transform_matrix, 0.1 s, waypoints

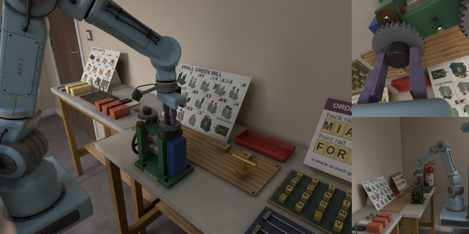R 441 -188 1067, 2 0 -100, 23 97 1, 29. Base. Camera 0 -670 1369, 64 64 -42, 71 -71 -1
matrix: -0.974 0.226 0.018 0.441 0.226 0.974 0.005 -0.188 -0.017 0.009 -1.000 1.067; gripper: 0.029
base: 0.000 0.000 0.000

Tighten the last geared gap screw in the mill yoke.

matrix: -0.906 0.423 0.019 0.443 0.423 0.906 0.006 -0.190 -0.015 0.013 -1.000 1.067; gripper: 0.019
base: 0.000 0.001 0.000
